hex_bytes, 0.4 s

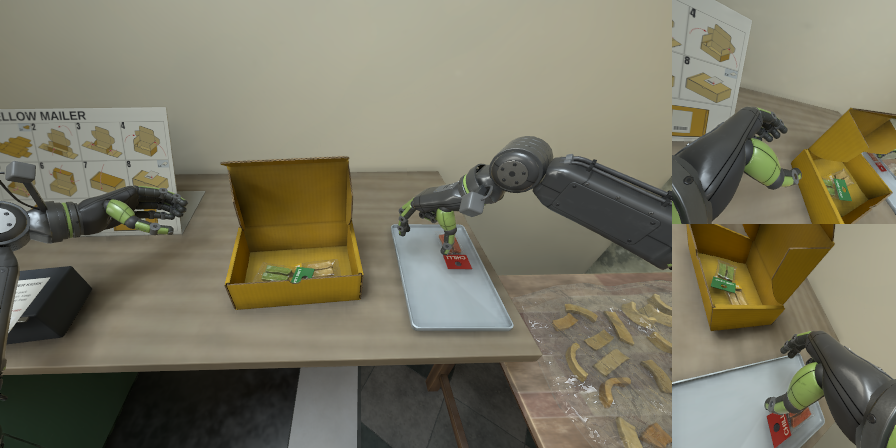R 178 400 415, 1 100 -3, -73 3 69, 75, tips 15 2 124, 24 92 125, 6 92 125, -10 40 66, -21 39 59. L -314 349 424, 89 46 7, 8 0 -100, 60, tips 15 -9 124, 21 -85 125, 3 -84 125, -12 -84 122, -28 -87 109. Base. Head -3 41. Camera 1355, 0 66 75, 100 0 0

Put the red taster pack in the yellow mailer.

46975B8AD8057D41DE3708008008008008008008008008008008008008008008008038018038008008005FE800800800800800800800800800800800800800800800800800800800800
